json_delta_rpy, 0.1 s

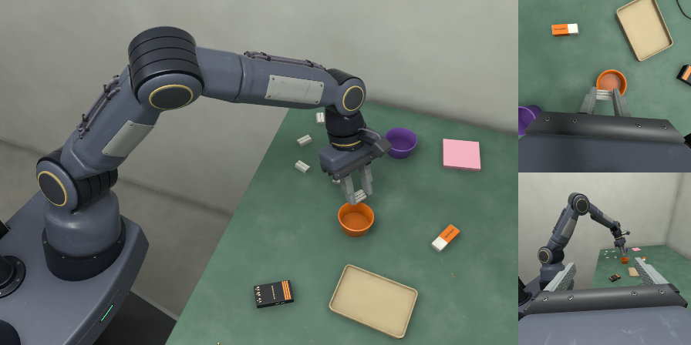R 471 -71 313, -22 97 -7, 97 22 -1, 110. L 489 489 84, 31 -14 -94, -42 -91 0, 29. Camera 697 -59 920, -38 47 -80, 83 54 -8

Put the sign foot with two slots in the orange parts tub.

{"right": {"position": {"x": 0.1, "y": -0.4, "z": -0.1}}, "left": {"position": {"x": 1.3, "y": -5.0, "z": -3.9}, "rotation": {"roll": 1.1, "pitch": 2.4, "yaw": 0.0}, "grip": 0.00}}
